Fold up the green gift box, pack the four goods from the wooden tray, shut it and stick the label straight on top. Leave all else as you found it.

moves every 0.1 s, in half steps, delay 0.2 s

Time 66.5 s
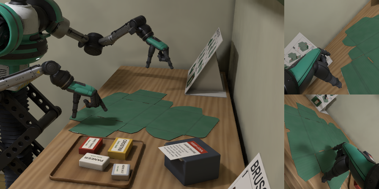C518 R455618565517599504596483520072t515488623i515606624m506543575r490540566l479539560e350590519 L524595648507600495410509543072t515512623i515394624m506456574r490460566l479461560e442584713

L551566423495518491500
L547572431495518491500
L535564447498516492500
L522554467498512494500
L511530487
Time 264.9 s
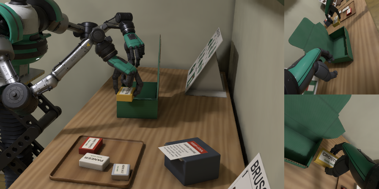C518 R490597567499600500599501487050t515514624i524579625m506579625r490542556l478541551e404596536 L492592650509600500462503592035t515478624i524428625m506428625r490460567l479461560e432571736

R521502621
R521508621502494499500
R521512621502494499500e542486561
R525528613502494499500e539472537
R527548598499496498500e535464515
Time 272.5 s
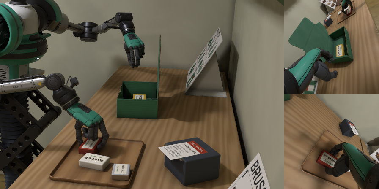C518 R463623509500600500597500478046t515516624i524576625m507577625r490540564l479539558e356581512 L492592650509600500462503592035t515478624i524428625m506428625r490460567l479461560e432571736

R499438502l501501498
R500438500r500500497l500500498
R500464500
Rr500501497l500500498
hold
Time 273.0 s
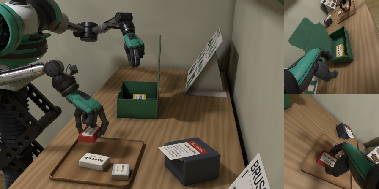C518 R463613509500600500597500478045t515516624i524576625m507576625r490540560l479540555e356578511 L492592650509600500462503592035t515478624i524428625m506428625r490460567l479461560e432571736

hold
Rr499501498l500501499
R497492505
R494462531500496500500
R489434565500494500500r500502499l500501499
R490432598500494500500e510470485
R493452616500494500500e520464482
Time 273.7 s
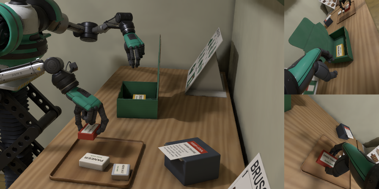C518 R463611510500600500598500478045t515516624i524575625m507576625r490541557l478541552e357578510 L492592650509600500462503592035t515478624i524428625m506428625r490460567l479461560e432571736

R507474616500494500500e538456479
R521484604e558470484
R538492593502496501500e586528509
R559494594502496501500e613574535
R581494598502494499500e633580554
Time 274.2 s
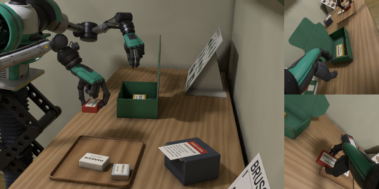C518 R463598537500600499599500483045t515516624i524575625m507576625r490543556l478542551e364569506 L492592650510600500462503592035t515478624i524428625m506428625r490460567l479461560e432571736

R591496597500494500500
R592496599501492498500
R585498603501492498500
R574500608501494498500t502515498i499492499
R563506613499494498500 L498498501
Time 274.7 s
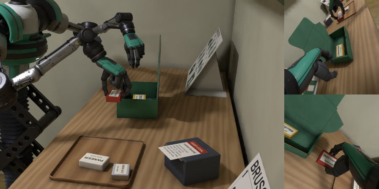C518 R482597562499600500599501489045t515516624i524575625m507576625r490543556l478542551e395585519 L492592650509600500462503592035t515478624i524428625m506428625r490460567l479461560e432571736

R554522612499494498500
R548550597501494498500
R538574568502496499500
R520584534
R504584507
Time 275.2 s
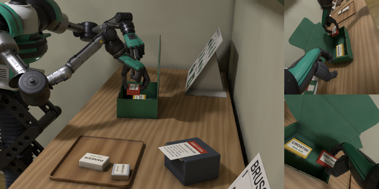C518 R497601589499600499600501495045t516516624i524576625m507576625r490543556l478542551e415588538 L492592650509600500462503592035t515478624i524428625m506428625r490460567l479461560e432571736

R497582497501500498500e471524493
R496570495e477518492
R499546496
R501524498t501508499i499496499m499496499
R500510500t500501500i500499500m500499500
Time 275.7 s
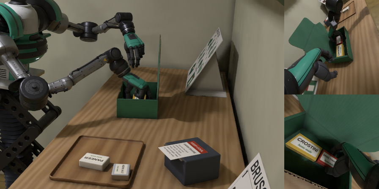C518 R499621594499600500600501496045t516516624i524575625m507576625r490543556l478542551e412594541 L492592650509600500462503592035t515478624i524428625m506428625r490460567l479461560e432571736

Rt500499500i500501500m500501500
Rt500499500i500502500m500502500
Rt500499500i500503500m500503500
Rt500498500i500503500m500503500
Rt500495500i500506500m500506500r500499502l500499501
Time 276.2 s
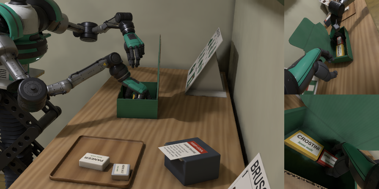C518 R500624594500600500600500496048t516513625i524576625m507577625r490543556l478542551e411595541 L492592650509600500462503592035t515478624i524428625m506428625r490460567l479461560e432571736

Rt500497500r500498506l500499503
Rr500499504l500499504
Rr500497504l501497504
Rr500498504l501499505
Rl501499504
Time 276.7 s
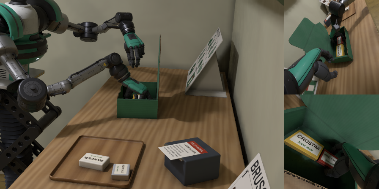C518 R500624594500600500600500496059t515510624i524583625m507583625r490541560l478541554e411595541 L492592650509600500462503592035t515478624i524428625m506428625r490460567l479461560e432571736

R500484500
R500452500r500500502
R501424502l500500501
R501414502r500501501
R491418484500510500500t500498500i500503500m500503501r500501501
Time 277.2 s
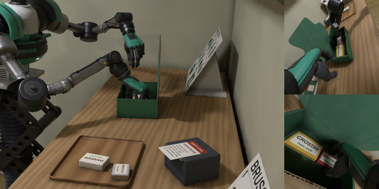C518 R500620594500600500600500496059t515510624i524583625m507583625r490539565l479539559e411594541 L492592650509600500462503592035t515478624i524428625m506428625r490460567l479461560e432571736

R474426451500530500500
R456442417498548501500t500496500i500505500m500505500
R448464394498556501500t500496500
R441484386500558500500t500496500i500504500m500504500e455496450
R434498388500558500500t500496500i500503500m500503500e444498449
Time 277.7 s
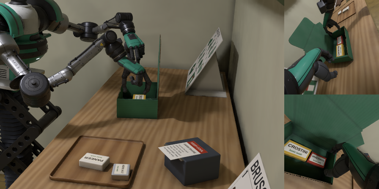C518 R495601585500600500598500478064t515508624i524587625m507587626r490540566l479539560e413589538 L492592650509600500462504592035t515478624i524428625m506428625r490460567l479461560e432571736

R424500392498558501500
R416502399499558502500
R414502399499558502500e436484449
R419500396499558502500e432446427
R431498386498558501500e435422423
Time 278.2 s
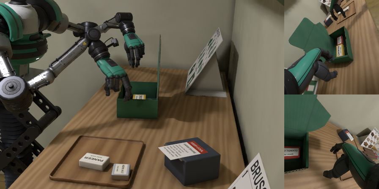C518 R479600558501600500576500435074t515503625i524591625m507591625r490540566l479539560e400589526 L492592650509600500462504592035t515478624i524428625m506428625r490460567l479461560e432571736

R447500378498560501500e441426437
R467502372501558502500e456446460
R486500369501558502500e475460476
R499502369498558501500e490472486
R507504369498558501500e509480495
